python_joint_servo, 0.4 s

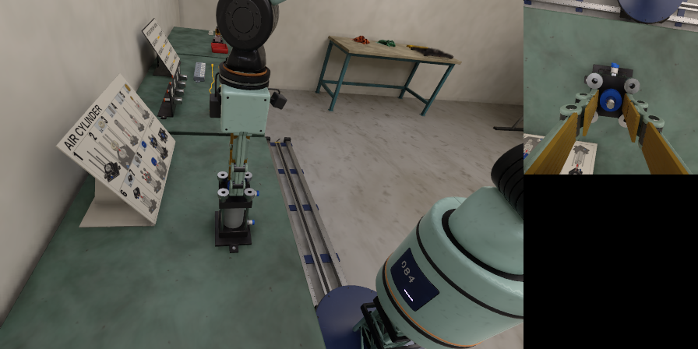R joints 18 26 123 0 31 162, 609 -191 1032, 1 0 -100, 0 100 0, 45. Torso joints 157. Camera 660 254 1433, -19 -74 -64, -98 14 12
arm.servo_j([0.318, 0.454, 2.143, -0.004, 0.538, 2.830])
arm.gripper.move(0.045)
torso.move(0.157)

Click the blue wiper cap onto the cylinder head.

arm.servo_j([0.318, 0.431, 2.131, -0.004, 0.574, 2.830])
